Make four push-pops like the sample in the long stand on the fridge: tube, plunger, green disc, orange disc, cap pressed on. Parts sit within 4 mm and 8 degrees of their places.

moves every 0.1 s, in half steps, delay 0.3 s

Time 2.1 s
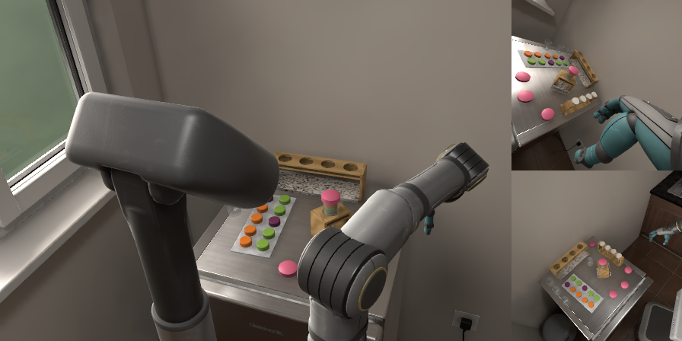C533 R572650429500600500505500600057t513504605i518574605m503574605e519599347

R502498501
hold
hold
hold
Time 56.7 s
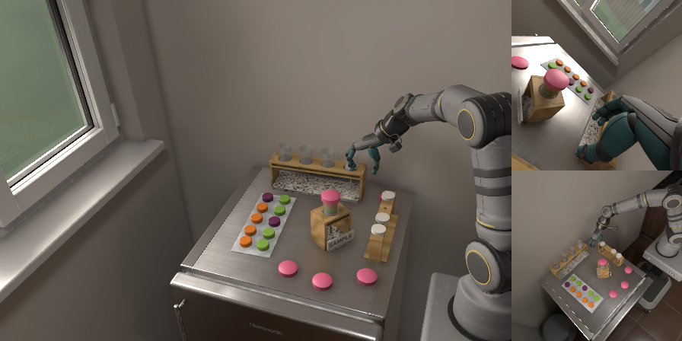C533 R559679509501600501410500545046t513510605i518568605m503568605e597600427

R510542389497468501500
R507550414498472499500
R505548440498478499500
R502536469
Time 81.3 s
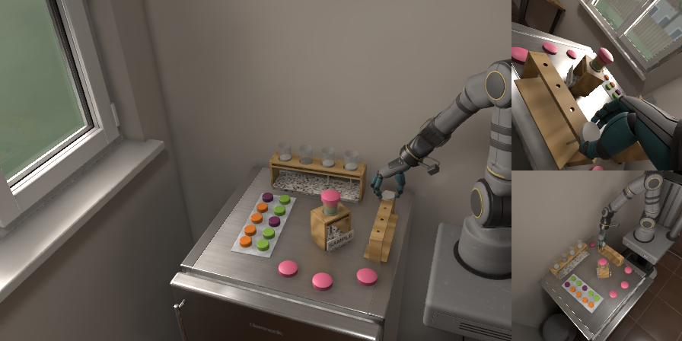C533 R577700512500600500401500514033t513514605i517560605m503560605e617597459

R497414501t500512498i500493499
R496390502i499492498m501495499
R492378514500504500500t501513497i499491498
R484380528500510500500t501514497i499490498m501494499
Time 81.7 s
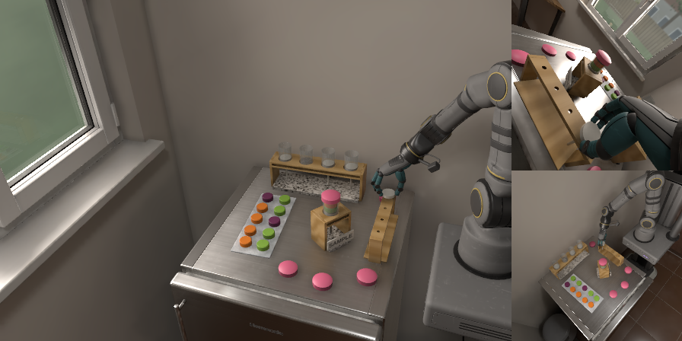C533 R577694512500600500401500514030t513518604i518560605m503560605e617596452

R466398554500516500500t501516496i500489497m500494498
R446418575497518501500
R429440593497520501500
R419454598499520502500
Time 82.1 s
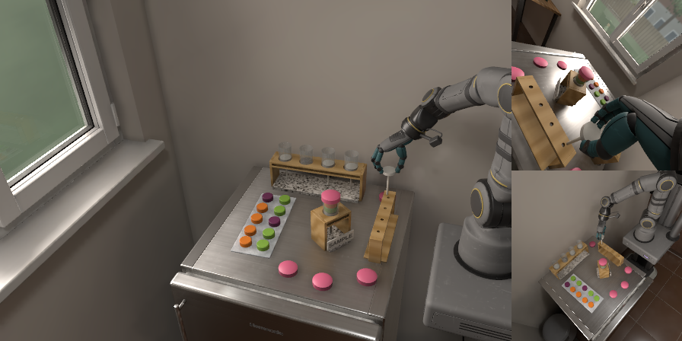C533 R575674514500600500401500517030t513518604i518559605m504560605e617596443

R412462597502522501500
R407468594502522501500
R400472587502524501500
R394476581502526501500e476530592
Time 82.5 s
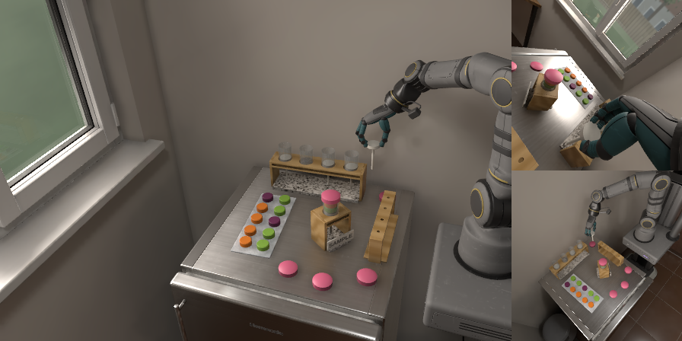C533 R564663529501600499404501528029t513517604i519559605m503560605e616597457

R389478578502528501500
R390482577502532501500
R392490576502536501500
R400502571502540501500
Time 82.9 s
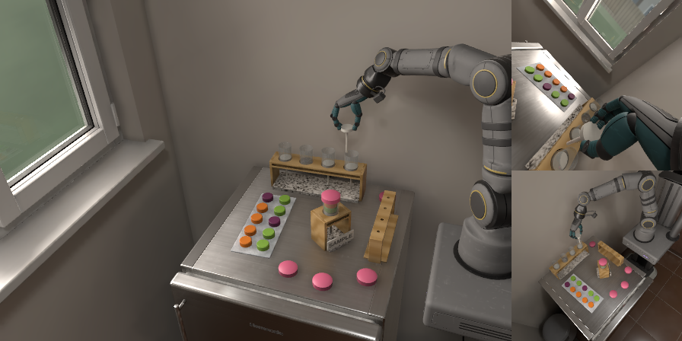C533 R547658544501600499409501542029t513517604i519559605m503560605e612601473

R420522553502538501500
R442536531504532500500t502517496
R468532511504522500500
hold
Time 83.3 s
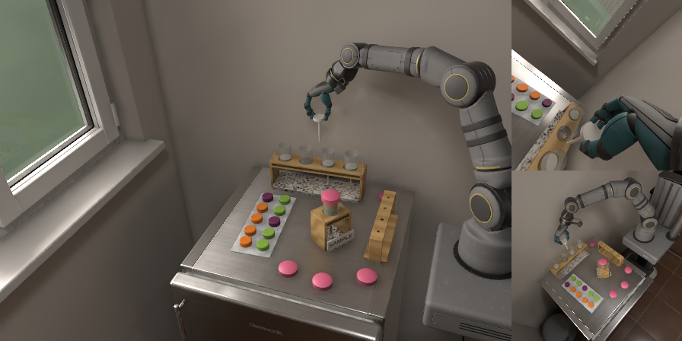C533 R529657557500600498420502560029t513517604i519559605m503560605e600611485

hold
hold
hold
hold
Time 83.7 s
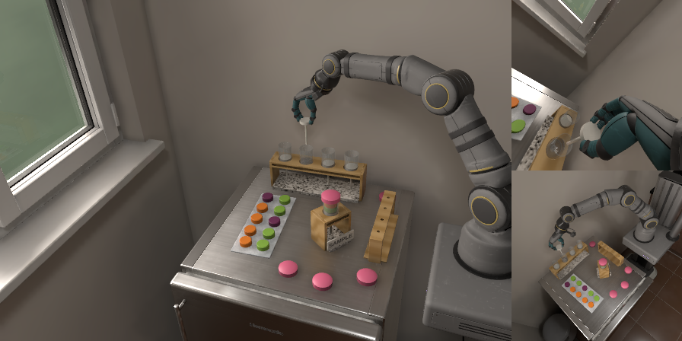C533 R524661559500600500428500570029t513517604i519559605m503560605e596612485

hold
R502502501
hold
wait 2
R497526501501500498500
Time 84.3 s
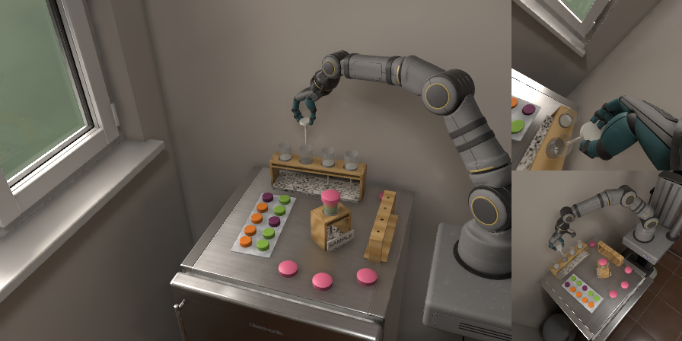C533 R524662559500600500428500569029t513517604i519559605m503560605e597612485

R496552500504500498500
R496580500
R497586498
R499580497
R501564498
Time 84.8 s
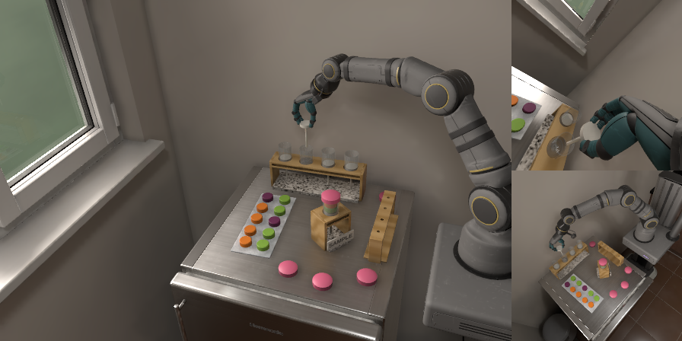C533 R524667559501600501428500569029t513517604i519559605m503560605e596613485

R500544500
R500528500
R500516500
hold
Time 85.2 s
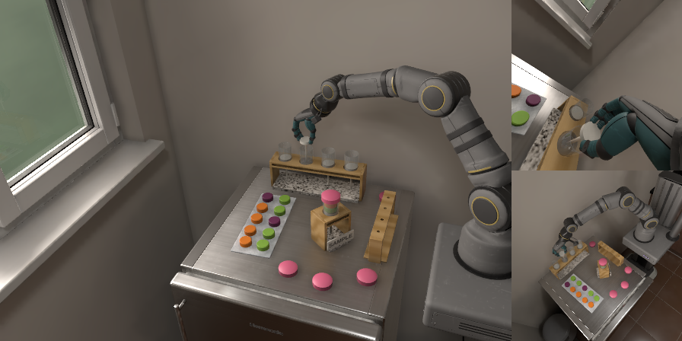C533 R523680559501600502428500569029t513517604i519559605m503560605e595614486

hold
hold
Rt502513498i499493499m500496499
R500500500t501504500i500497500m500499500
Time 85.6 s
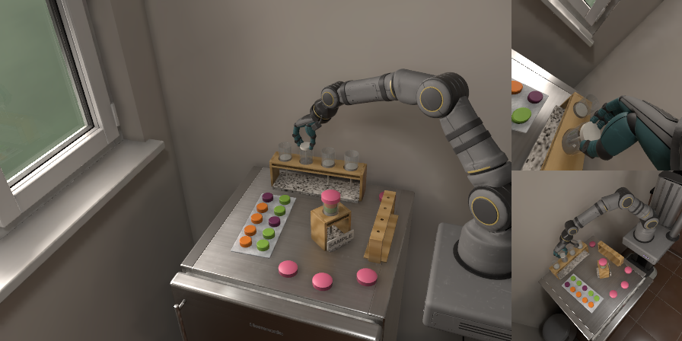C533 R523683559501600502428500569029t513517604i519559605m503560605e595615487

Rt500499500i500501500m500501500
Rt499499500m500501500
Rt499499500i500502500m500502500
R497498498t500498500i500502500m500503500
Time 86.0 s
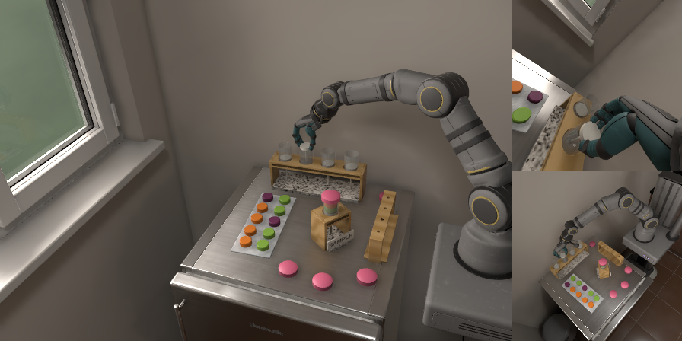C533 R523683559501600502428500569031t514516605i519560605m503560605e595615487

R488486488500504500500t500495500i500506500m500506500
R475476476500510500500i500507500m500506500
R451484450500518500500i499506500
R431508429500524500500
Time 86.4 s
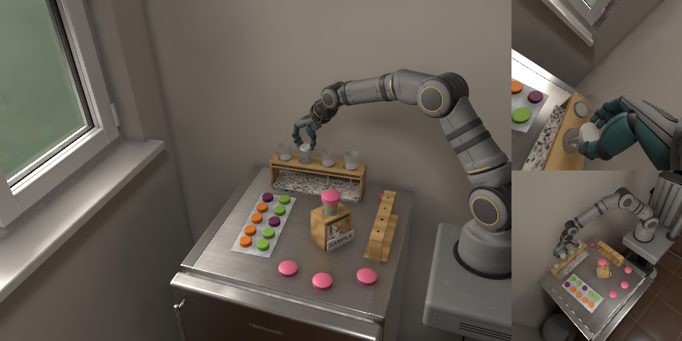C533 R523683559501600502428500570037t513513605i519563605m503564605e594615486

R422546416498528499500
R427576422499530502500
R444602441499530502500
R460614458499530502500
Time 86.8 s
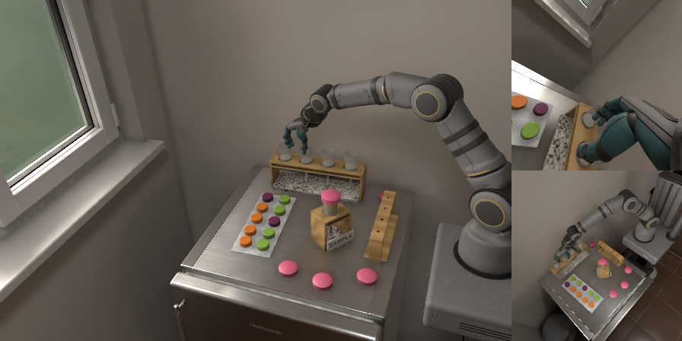C533 R513683548501600501438500578045t513510605i518568605m503568605e587614479

R478610475499526502500
R489590487499522502500
R498556496
R500526500
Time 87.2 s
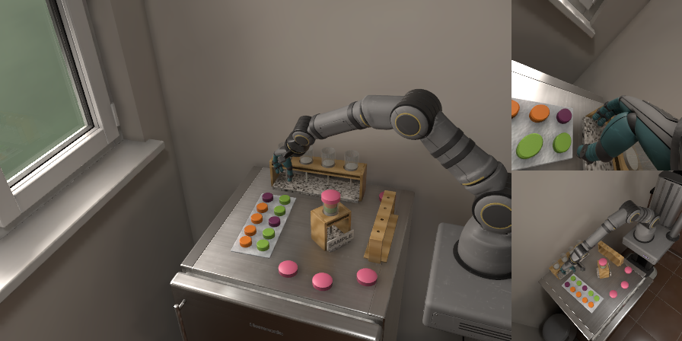C533 R504701540500600500452501588046t513510605i518569605m503568605e574621473

hold
hold
hold
R502522501501496498500
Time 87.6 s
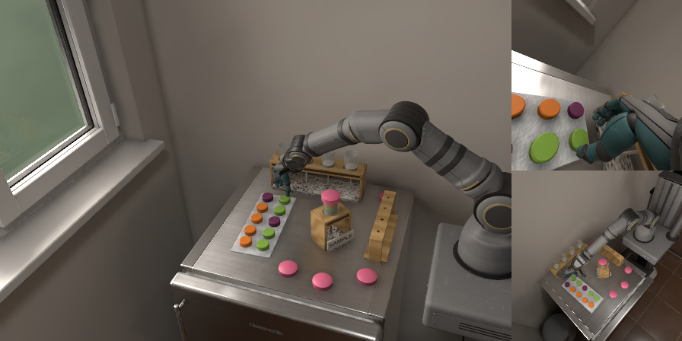C533 R504708539500600499457501590046t513510605i518569605m503568605e571625472

R502544501503490499500
R502550501
R502538501
R500518500
R500508500
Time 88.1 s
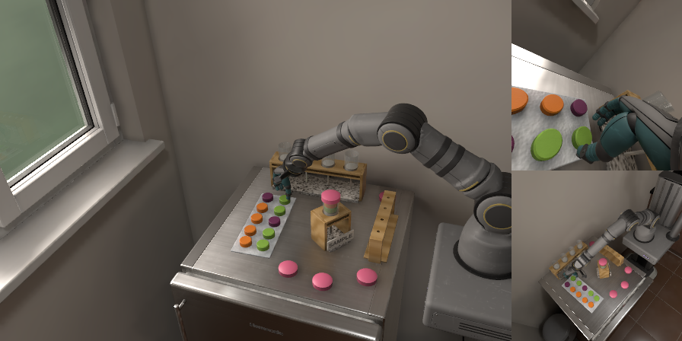C533 R504714539500600500454500589046t513510605i518569605m503568605e570627473

hold
hold
hold
hold
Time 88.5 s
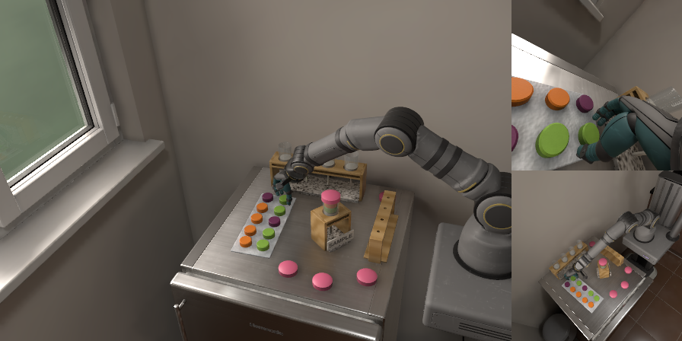C533 R504717539500600501453500588046t513510605i518569605m503568605e569628473

R502500501t500506500i500495500m500495500
R501502503
Rt500506500i500495500m500495500
Rt500505500i500495500m500495500
R500500500t500504500i500495500m500495500
Rt500505500i500495500m500495500
Rt500501500i500499500m500499500
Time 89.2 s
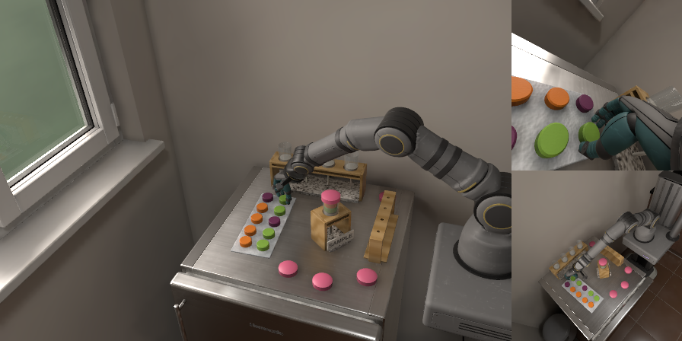C533 R504717540500600501453500588033t513516605i518563605m503562605e569629473

R500496500t500507498i500497499m500499499
R500478500t500512497i500494498m501497498
R502454501t501515496i500491498m501495498
R511420502500498500500
R520398502t501513497
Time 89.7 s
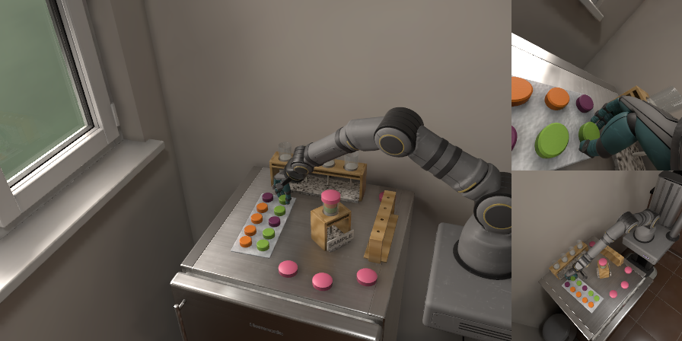C533 R504717539500600501453500588030t513518605i518560605m503560605e569628473

R538386506
R556388508498498499500
R575398512498496499500
R590408513
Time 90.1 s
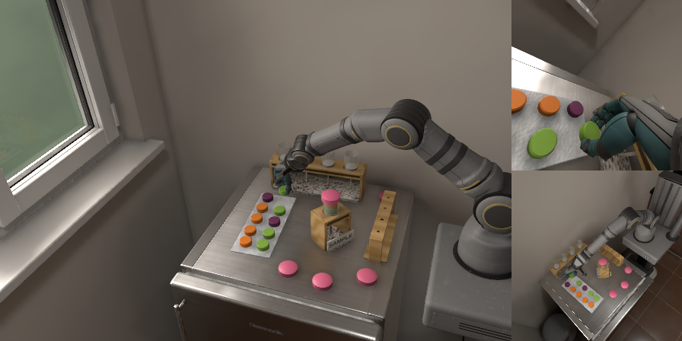C533 R506703540500600501453499588028t513519604i518560605m504560605e575619472

R601420513
R609432516500498500500
R616444515
R620456517498496499500
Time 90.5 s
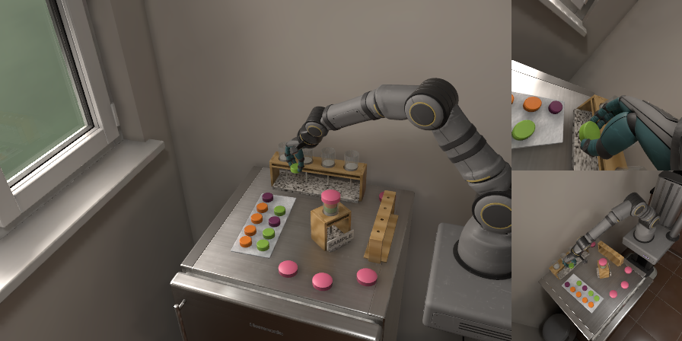C533 R519686541500600501451500587028t513519604i518560605m504560605e589608470

R622470518
R617484518
R599506514501498498500
R573520510
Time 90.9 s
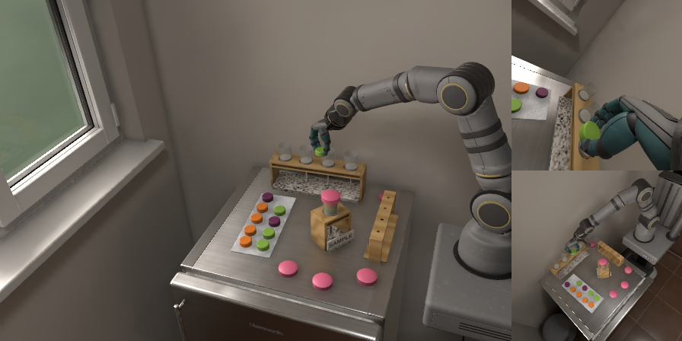C533 R539676544500600501450499586028t513519604i518560605m504560605e603601466

R541522506
R517512503498500499500
hold
hold
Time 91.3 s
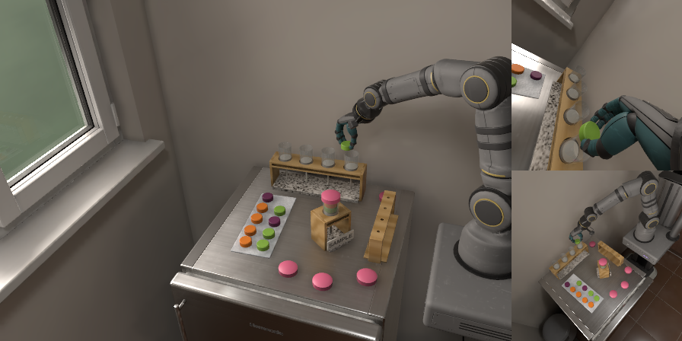C533 R555677546500600501449499586028t513519604i518560605m504560605e609599464

Rt502513497i499491498
hold
hold
R497500501
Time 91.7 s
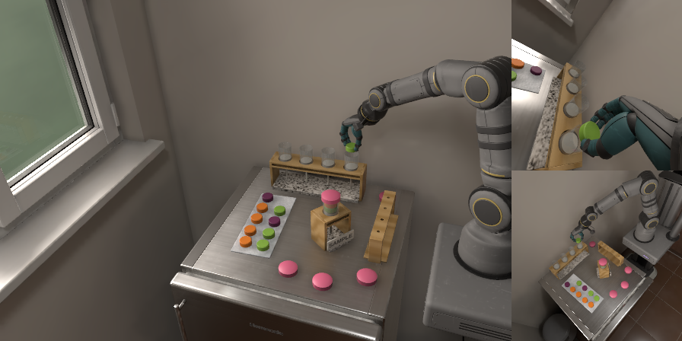C533 R556678546500600500449500586028t513519604i518560605m504560605e609599464

hold
hold
R499500502
hold
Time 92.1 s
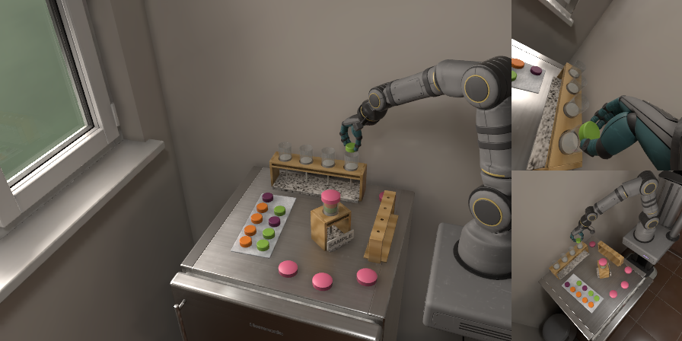C533 R556678546500600500449500586028t514519604i518560605m504560605e609599464

hold
R499508502
R499518502
R499524502
R500524500
R500516500502500501500
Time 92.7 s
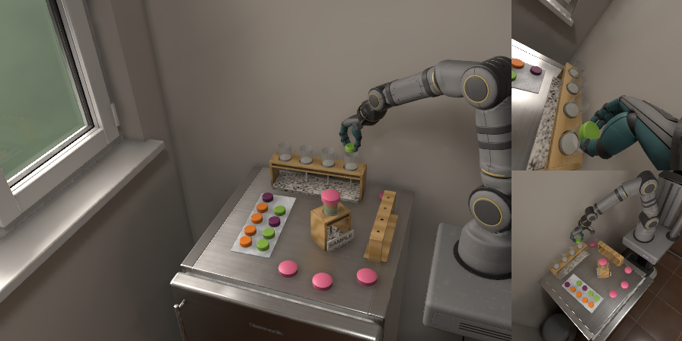C533 R556679546500600500449500586028t514519604i518560605m504560605e608599465

hold
hold
hold
Rt501510498i500493499m500496499
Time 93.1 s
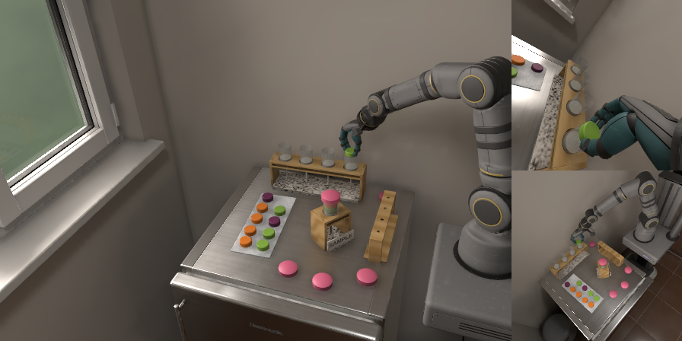C533 R556683546500600501449499586028t514519604i518560605m504560605e608599466

R499502502t500503500i500498500m500499500
Rt500499500i500501500m500501500
Rt500499500i500501500m500501500
Rt500499500i500502500m500502500
R498496499t500498500i500502500m500503500
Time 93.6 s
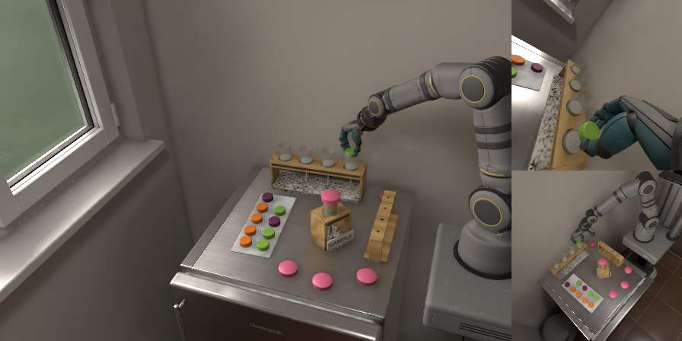C533 R556683546500600501449499586030t514518605i518561605m504560605e608599466

R490482497t500494500i500506500m500506500
R479468492t499493500i500506500m500506500
R447468483
R418480470
